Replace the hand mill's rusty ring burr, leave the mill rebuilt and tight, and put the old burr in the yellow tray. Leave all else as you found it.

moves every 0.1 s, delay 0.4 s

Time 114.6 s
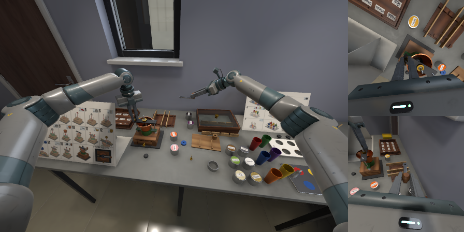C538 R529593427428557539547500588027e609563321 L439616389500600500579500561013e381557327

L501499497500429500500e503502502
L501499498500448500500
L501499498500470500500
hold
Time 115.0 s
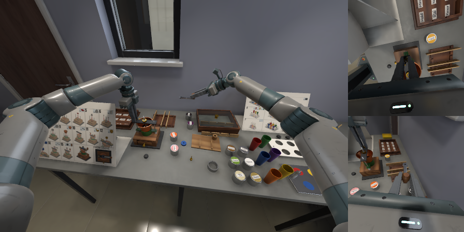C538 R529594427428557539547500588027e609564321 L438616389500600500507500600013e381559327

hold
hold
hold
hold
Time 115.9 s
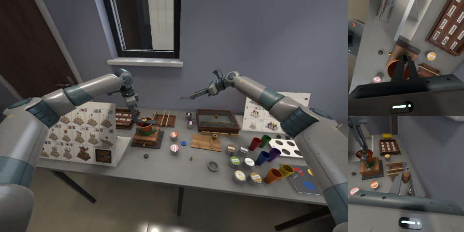C538 R530593427428557539547500588027e609563321 L438616389500600500452500588013e381559327

L500498499500535500500
L500498499500556500500
L501499499500569500500e503498502
L501499499500574500500
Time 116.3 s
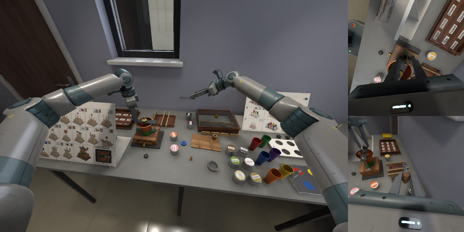C538 R529593427428557539547500588027e609563321 L439616389500600500453501588038e381559327

L501499499500576500500
L501498499500577500500
L501499499500577500500e503498502
L500499499500577500500
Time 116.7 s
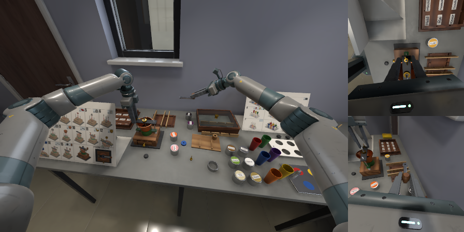C538 R529593427428557539547500588027e609563321 L439616389500600500511500599038e381558327

L500499499500576500500
L500498499500576500500
L500499499500576500500e503499502
L500499499500577500500
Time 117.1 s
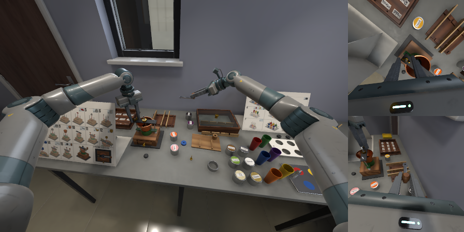C538 R529593427428557539547500588027e609563321 L439615389500600500582500557038e381557327

L500499498500577500500
L500499498500576500500
Re496502502 L500499498500576500500e503498502
L501499499500576500500
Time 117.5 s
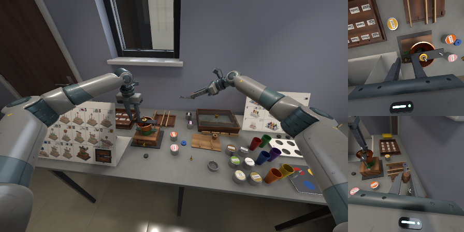C538 R529593427428557539547500588027e609563321 L439616389500600500597500475038e381557327

L501498499500577500500
L501498499500577500500
L500498499500577500500e503499502
L500499499500576500500
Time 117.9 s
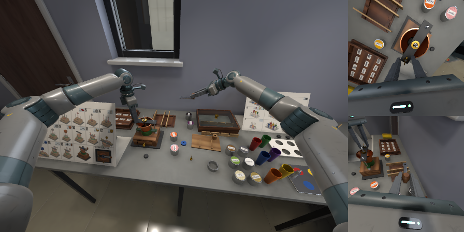C538 R529593427428557539547500588027e609563321 L439616389500600500545500411038e381557327

L500499499500576500500
L501499498500576500500
L501499498500577500500e502500501
L501499499500577500500
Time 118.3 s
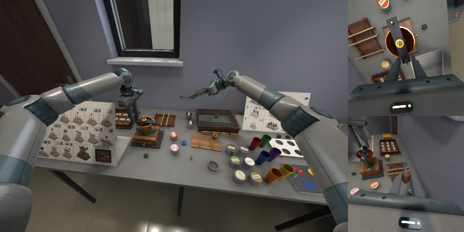C538 R529593427428557539547500588027e609563321 L439615389500600500462500408038e381556327

L500499499500576500500
L500499499500576499500e501498501
L500498499500569499500
L500498499500548500500
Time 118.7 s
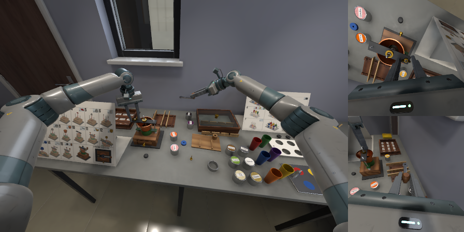C538 R529593427428557539547500588027e609563321 L439616389500600500405500468038e381556327

L501499499500526500500
L501499499
hold
hold
